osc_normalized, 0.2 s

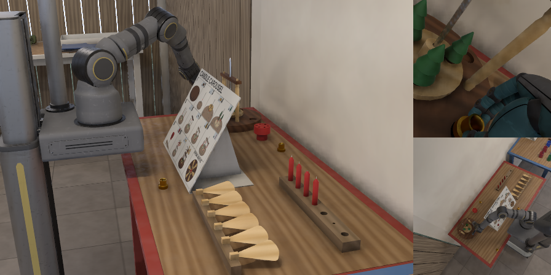R 511 310 55, 4 2 -100, 92 -38 3, 13, tips 13 25 104, 20 51 106, 6 50 105. Base. Camera 56 -1379 594, 22 92 -34, 97 -24 -2

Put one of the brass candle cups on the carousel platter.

[0.000, -0.004, -0.019, 0.000, 0.000, 0.000, 1.00, 0.000, 0.000, 0.000, 0.000, 0.000, 0.000, 0.000, 0.000, 0.000, 0.000, 0.000, 0.000]
